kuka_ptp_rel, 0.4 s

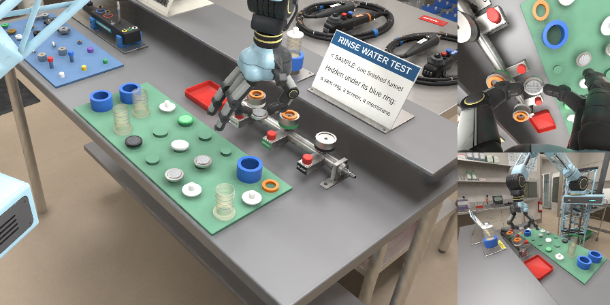R joints 40 50 30 92 -30 47 -128, 742 -245 961, -1 2 -100, -64 77 2, 33, tips 0 -30 158, 30 101 173, 0 27 160, -30 104 172. Torso joints 597. Camera -231 -595 1626, 73 32 -60, 42 -91 4

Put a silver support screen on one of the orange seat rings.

PTP_REL {A1 -2.37, A2 3.15, A3 -3.89, A4 -10.59, A5 5.18, A6 4.95, A7 12.37}
GRIP(18.6)
SET_ring({ring_x 0.0, ring_y -4.3, ring_z 2.0})
